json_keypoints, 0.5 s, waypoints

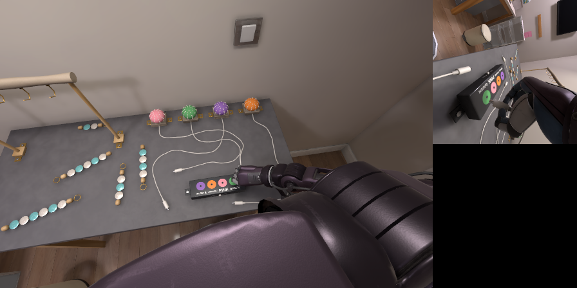R 287 -198 881, 58 -3 -82, 16 98 7, 3, tips 15 26 90, 15 47 92, 5 37 56, -9 35 50, -18 34 45. Base. Head -24 62. Camera 108 -30 1533, 44 -19 -88, -40 -91 0
{"arm": {"points": [218.2, -194.0, 978.8, 285.6, -209.5, 880.1, 289.3, -186.4, 881.7], "thumb": [15.0, 26.3, 90.3], "index": [15.4, 47.3, 91.6], "middle": [5.4, 37.4, 55.5], "ring": [-8.5, 35.3, 49.7], "little": [-17.8, 33.9, 45.2]}, "base": [0.0, 0.0, 0.000], "head": [-0.417, 1.075]}

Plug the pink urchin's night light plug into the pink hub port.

{"arm": {"points": [202.8, -143.9, 961.5, 300.2, -161.0, 892.8, 302.4, -140.6, 893.9], "thumb": [15.6, 28.6, 89.9], "index": [15.4, 44.3, 90.6], "middle": [5.4, 37.4, 55.7], "ring": [-8.7, 35.1, 48.9], "little": [-18.1, 33.9, 44.5]}, "base": [0.0, 0.2, 0.000]}
